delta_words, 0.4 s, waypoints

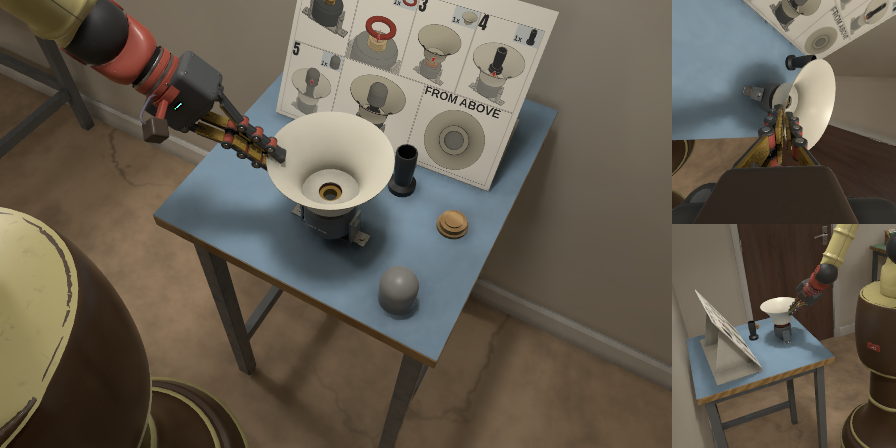R -87 629 550, 71 70 -8, 70 -71 -4, 2. Camera 795, 1 83 56, 100 -1 0

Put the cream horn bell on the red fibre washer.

R left 1 down 9 away 1 tipaway 0 close 2
